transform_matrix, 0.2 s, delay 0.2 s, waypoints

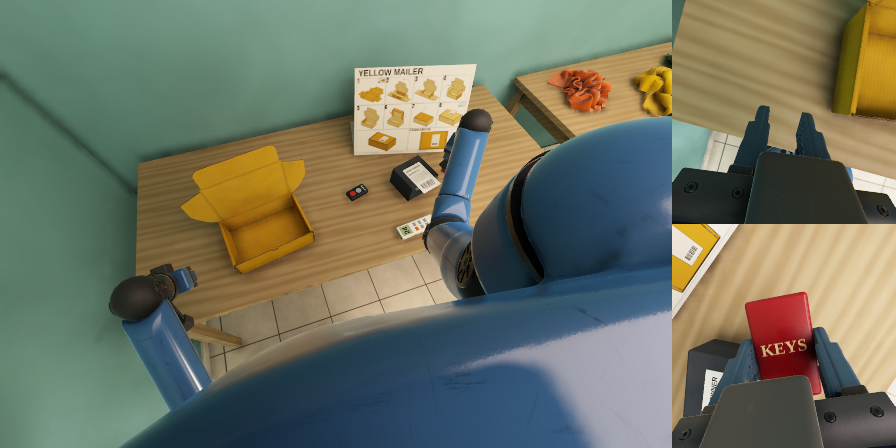R 475 -650 128, 15 -29 -94, -88 -48 1, 57. L 434 231 162, 45 0 -89, 0 -100 0, 30. Base. Camera 89 -30 831, 43 -20 -88, -42 -91 0
right matrix: 0.458 -0.876 0.150 0.475 -0.826 -0.482 -0.293 -0.650 0.329 0.010 -0.944 0.128; gripper: 0.057
left matrix: 0.892 -0.001 0.453 0.434 -0.002 -1.000 0.002 0.231 0.453 -0.003 -0.892 0.162; gripper: 0.030
base: 0.000 0.000 0.000

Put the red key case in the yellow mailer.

right matrix: 0.510 -0.849 0.138 0.492 -0.808 -0.527 -0.264 -0.551 0.297 0.023 -0.955 0.128; gripper: 0.040
left matrix: 0.893 0.003 0.450 0.434 0.002 -1.000 0.003 0.232 0.450 -0.002 -0.893 0.161
base: 0.000 0.000 -0.001
